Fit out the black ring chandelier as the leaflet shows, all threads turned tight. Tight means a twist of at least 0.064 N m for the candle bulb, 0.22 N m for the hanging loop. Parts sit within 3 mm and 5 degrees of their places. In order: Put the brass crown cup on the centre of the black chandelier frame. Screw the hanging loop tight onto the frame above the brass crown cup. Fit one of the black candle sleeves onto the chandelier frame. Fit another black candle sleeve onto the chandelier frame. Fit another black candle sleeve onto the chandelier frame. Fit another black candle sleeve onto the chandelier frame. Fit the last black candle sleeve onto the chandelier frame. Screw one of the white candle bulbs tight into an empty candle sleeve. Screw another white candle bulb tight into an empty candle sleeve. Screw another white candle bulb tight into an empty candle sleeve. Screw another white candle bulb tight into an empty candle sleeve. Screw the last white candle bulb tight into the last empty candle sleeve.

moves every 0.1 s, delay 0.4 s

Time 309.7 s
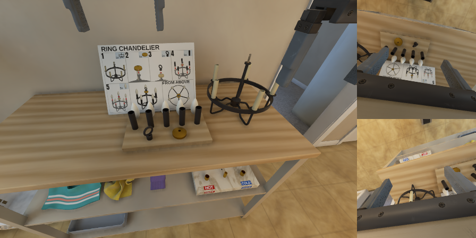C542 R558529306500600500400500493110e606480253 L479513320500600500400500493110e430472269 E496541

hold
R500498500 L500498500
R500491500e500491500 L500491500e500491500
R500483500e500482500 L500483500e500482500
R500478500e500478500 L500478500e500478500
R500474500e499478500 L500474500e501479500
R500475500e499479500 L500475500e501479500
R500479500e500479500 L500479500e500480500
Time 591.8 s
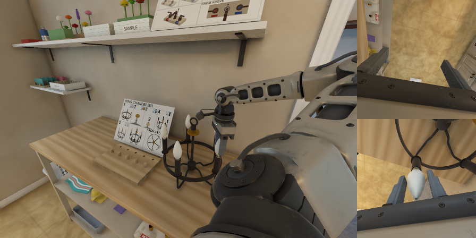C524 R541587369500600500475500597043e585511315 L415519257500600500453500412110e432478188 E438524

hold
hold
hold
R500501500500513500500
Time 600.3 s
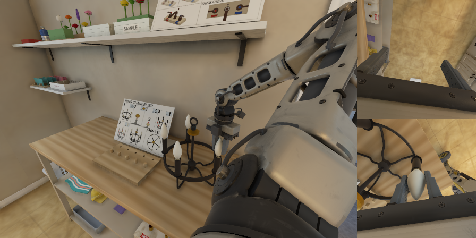C524 R541588369499600500545500411034e568490317 L415519257500600500453500412110e432478189 E438524

R500500500500553500500
R500500500500545500500
R500500500499533500500
R500500500499518500500e494498502
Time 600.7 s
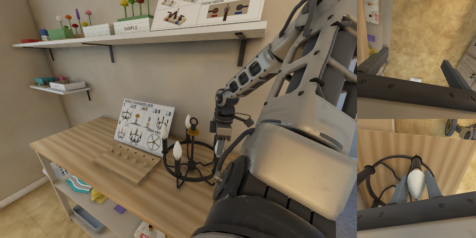C524 R541588369499600500462500408034e558484318 L415519257500600500453500412110e432478189 E438524

hold
hold
hold
R500500500500500500510
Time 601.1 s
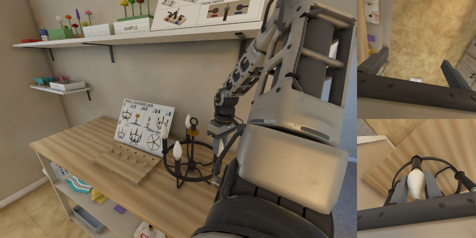C524 R541588369500600500416500446034e551481319 L415519257500600500453500412110e432478189 E438524

hold
R500500500500497500500
R500500500500487500500
R500500500500475500500
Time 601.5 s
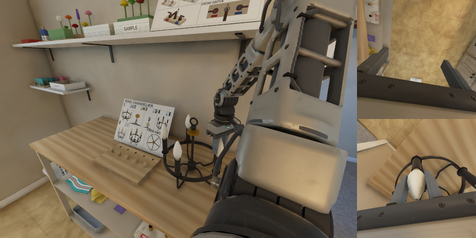C524 R541588369500600500415500447038e551481319 L415519257500600500453500412110e432478189 E438524

R500500500500461500500
R500500500500450500500e526512496
R500501500500447500500
R500500500500447500500
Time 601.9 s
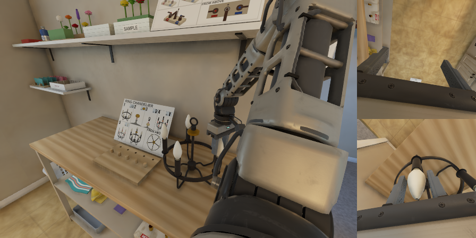C524 R541588369500600500423500436044e553482319 L415519257500600500453500412110e432478188 E438524

R500500499500446500500
R500500500501446500500
R500500500501446500500
R500500500500446499500e519517498
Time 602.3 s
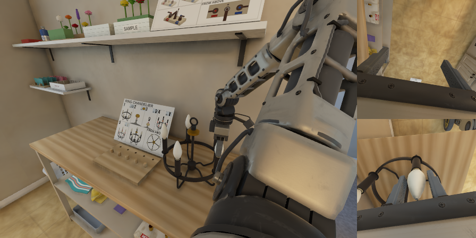C524 R541588369499600500487500401044e564488317 L415519257500600500453500412110e432478188 E438524

R500501500500447499500
R500500500500447500500
R500500500500446500500
R500500500501446500500
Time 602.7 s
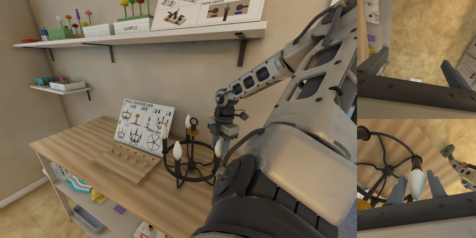C524 R541588369499600500565501424044e573495316 L415519257500600500453500412110e432478189 E438524

R500500500501446500500
R500500500500446500500
R500500500500446500500e510515500
R500500500500446500500
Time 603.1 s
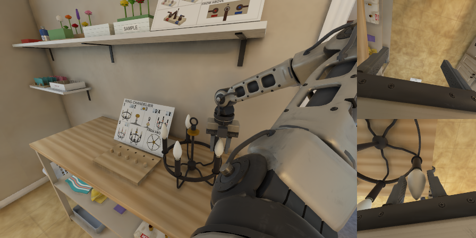C524 R541588369500600500600500496044e579501316 L415519257500600500453500412110e432478189 E438524

R500500500500446500500
R500500500500447500500
R500500500501447499500
R500500500501446500500e506512499
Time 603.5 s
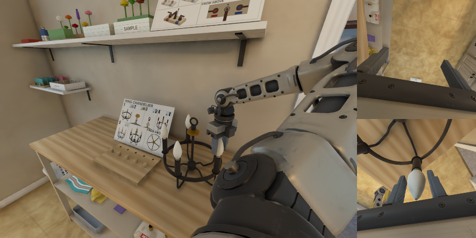C524 R541588369499600500571500571044e583507315 L415519257500600500453500412110e432478188 E438524

R500500499500446500500
R500500500500446500500
R500500500500446500500
R500500500500448500500
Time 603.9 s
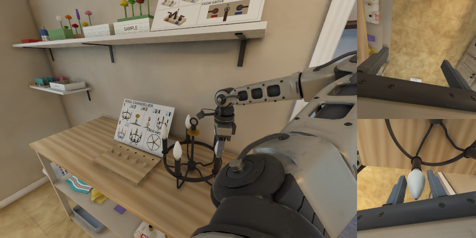C524 R541588369500600501496499600044e585512315 L415519257500600500453500412110e432478188 E438524

R500501500500456499500e503509501
R500500500501467500487
R500500500500482500500
hold
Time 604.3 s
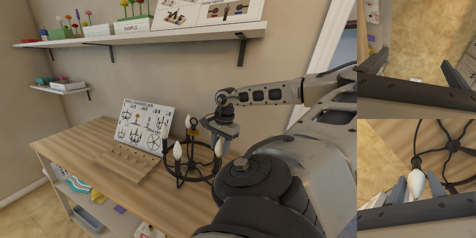C524 R541588369499600500424499565044e587515315 L415519257500600500453500412110e432478188 E438524

hold
hold
R500500500500500500496
hold
